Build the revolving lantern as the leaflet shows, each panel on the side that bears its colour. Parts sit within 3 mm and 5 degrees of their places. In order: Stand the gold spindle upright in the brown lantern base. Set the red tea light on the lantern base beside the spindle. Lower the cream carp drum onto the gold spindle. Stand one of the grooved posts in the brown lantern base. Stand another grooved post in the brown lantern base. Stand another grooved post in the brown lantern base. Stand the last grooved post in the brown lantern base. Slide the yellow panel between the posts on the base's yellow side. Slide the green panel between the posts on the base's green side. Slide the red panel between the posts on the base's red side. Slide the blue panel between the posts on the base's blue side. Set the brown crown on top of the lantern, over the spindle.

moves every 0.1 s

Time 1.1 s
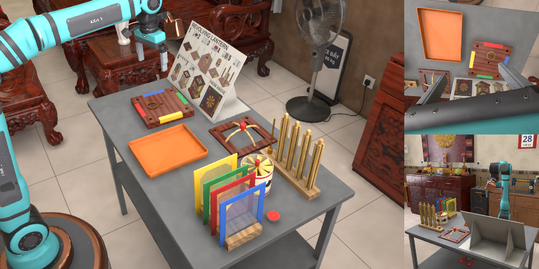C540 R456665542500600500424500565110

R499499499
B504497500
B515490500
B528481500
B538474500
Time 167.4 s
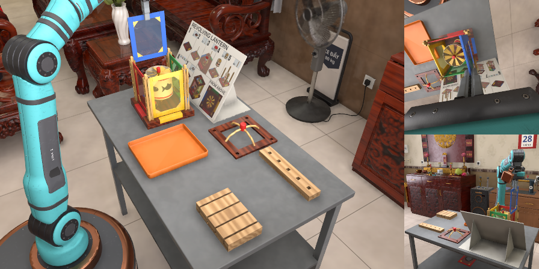C540 R447642590500600500454500589003

hold
hold
R500504499
R500511499
R500521498
R499529498
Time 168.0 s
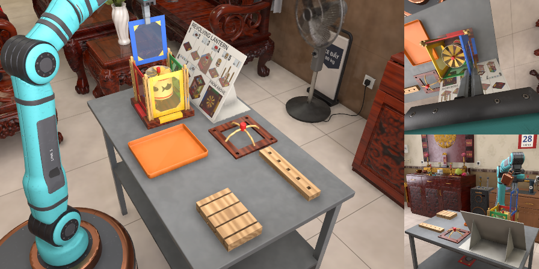C540 R447648590500600500454500589003

R499534498
R500535499
R500535499
R500535499
R499535498
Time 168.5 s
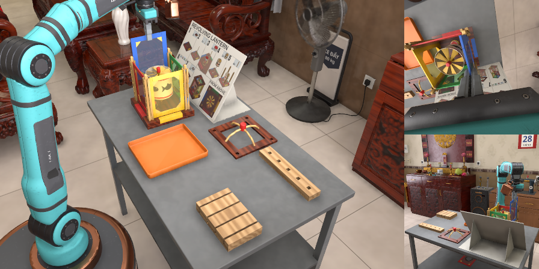C540 R447664590500600500454500589003

R499535499
R500535499
R500534499
R500532498
R500528498
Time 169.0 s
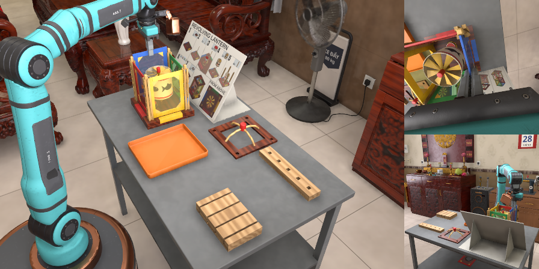C540 R447679590500600500454500589003

R500520499
R500513499
R499508499
R499506499
hold
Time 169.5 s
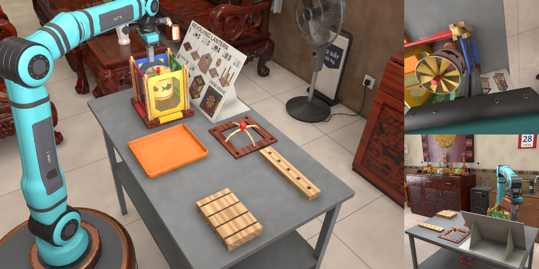C540 R447686590500600500454500589003

R500501499
hold
hold
R500499499
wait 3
R499499499500500500516
hold
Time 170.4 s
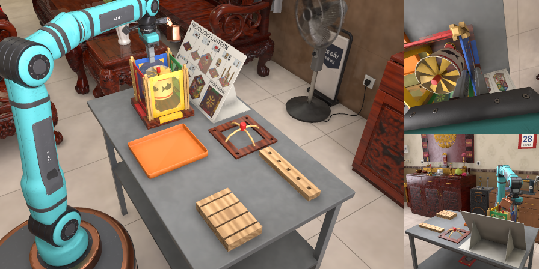C540 R447687590500600499454500589019

hold
hold
R500496499
R500491499
R500486499
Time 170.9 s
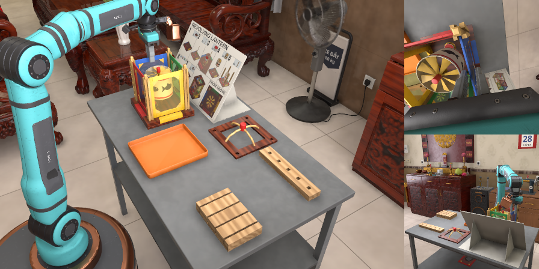C540 R447685590500600499454500589019

R500482499
R502482497
R507484492
R516486484
R527484474
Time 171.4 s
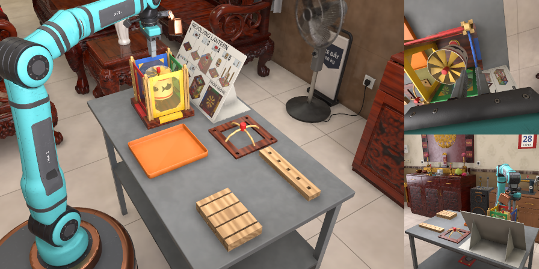C540 R450678586500600499454500589019

R536482466500500500505
R543480460
R546482457500499500506
R548484457
R549488457500499499505
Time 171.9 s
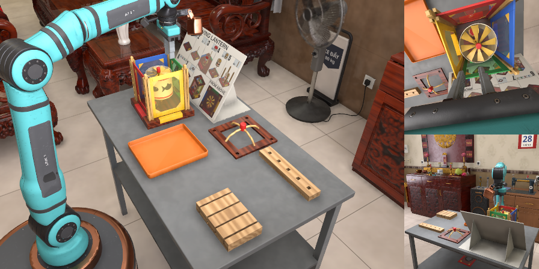C540 R469671570499600500453500588030

R550493458500499499500
R551500460500499499506
R552508462
R552516465499499499508
R551524468499498500500
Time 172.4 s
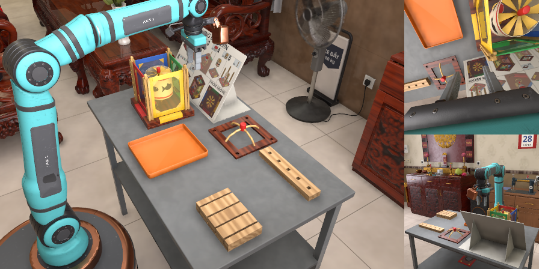C540 R495673551500600500452500588049

R549529471
R549533472
R548533472500499499500
R549533471
R548532470500498499500
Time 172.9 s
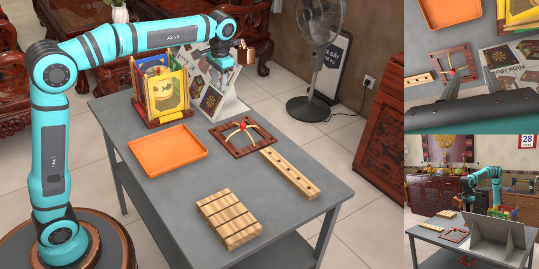C540 R518688539499600500450499587049

R547533470
R544536471
R540541474499499499500
R533544478
R522542485
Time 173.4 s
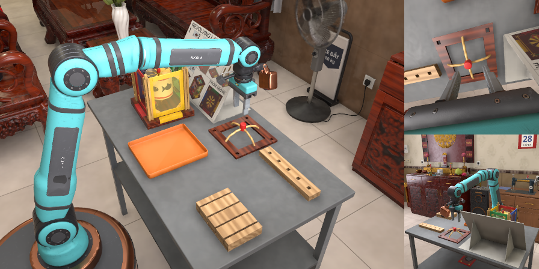C540 R536705527499600500448500586049

R512536491
R505525496
R501515499
R499506500
hold
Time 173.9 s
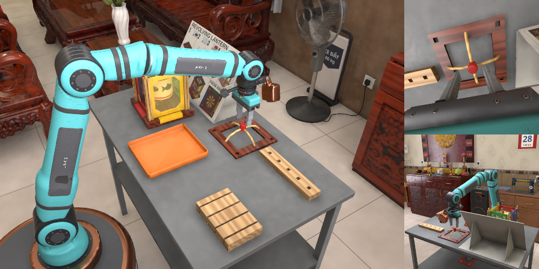C540 R539716525500600500448500586049

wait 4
R498498501
hold
hold
hold
R499503501
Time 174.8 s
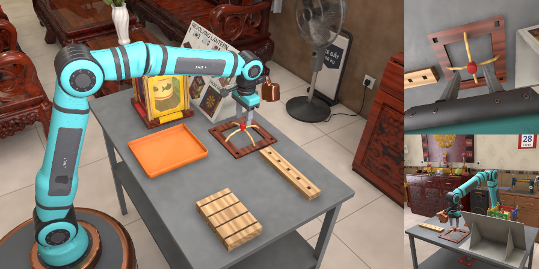C540 R539716525500600500448500586049

R499508501
R499514501
R499515501
R499513500
R499509500
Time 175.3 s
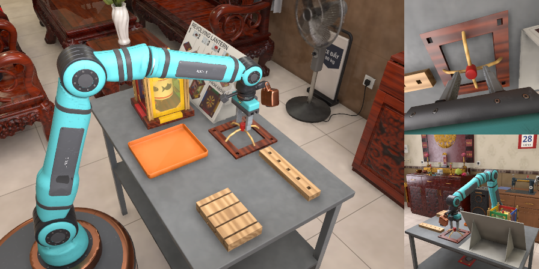C540 R539723526500600500448500586049

hold
R498501500
hold
R499499500500500500462
R499498500
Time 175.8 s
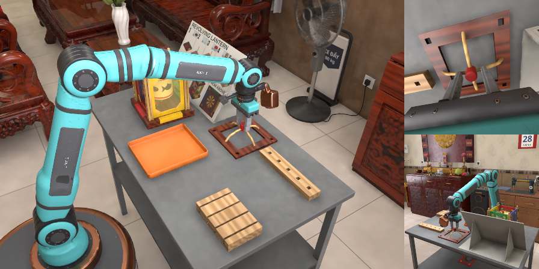C540 R539724526500600500448500586029

hold
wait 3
R499495500
R499489500
R497477498
R493463495
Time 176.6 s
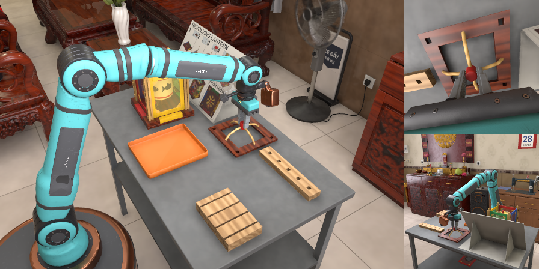C540 R539721526500600500448500586023

R488451492
R481445488
R474445486
R468446485500501500500
R464448487
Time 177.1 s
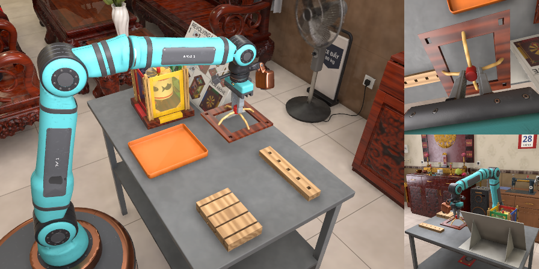C540 R530698520500600500449500586023

R461450490500501500500
R458452496500501500500
R456453503
R455455510500501500500
R456457517500501500500
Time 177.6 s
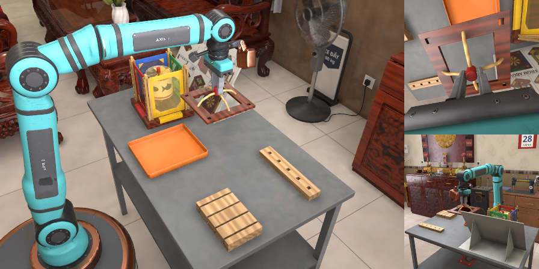C540 R511676519500600500450500587023

R457460524
R458463530500501500500
R458465535
R459468538500501500500
R460471541500501501500
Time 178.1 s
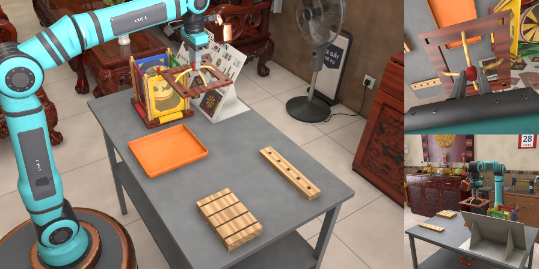C540 R492660533501600499451501587023

R460473543501502501500
R460477545
R460481546
R460488547500501500500
R459495548
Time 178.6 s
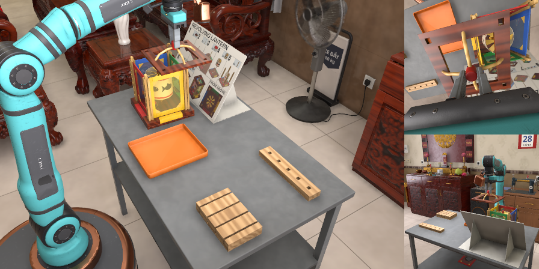C540 R474650553500600500453501588023

R460506546
R462517542
R468524534
R475525524
R484521514
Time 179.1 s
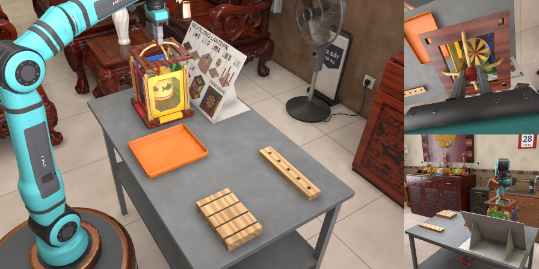C540 R458658570500600499453501588023

R491516507
R495510503
hold
R499500500
hold
hold
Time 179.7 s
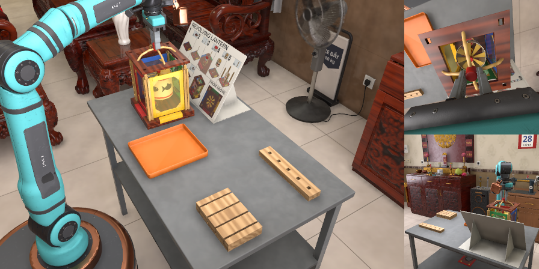C540 R456663572500600500453500589023

hold
hold
R500499498
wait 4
R500499499
R500500498
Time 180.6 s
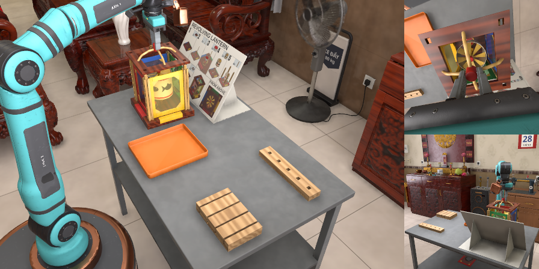C540 R456663572500600500453500589023

R500502498
R500504499
R500504499
R500505499
R499504499
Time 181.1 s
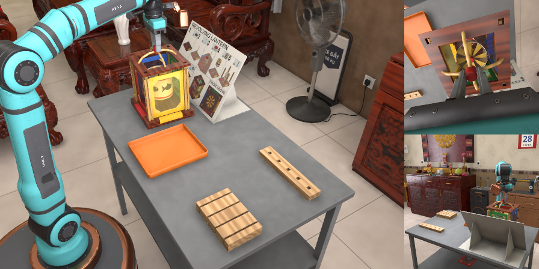C540 R456666572500600500453500589023

R499504499
R499504499
R500504499
R500504499
R499504499
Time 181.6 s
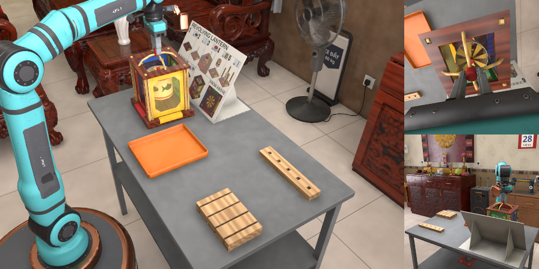C540 R456668572500600500453500589023

hold
R499500499
hold
hold
R500499499500501500515
hold
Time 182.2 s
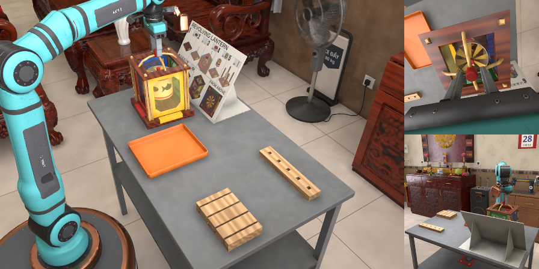C540 R456669572500600500454500589038

R500499499500500500500
hold
R499496499
R499492499
R498482498
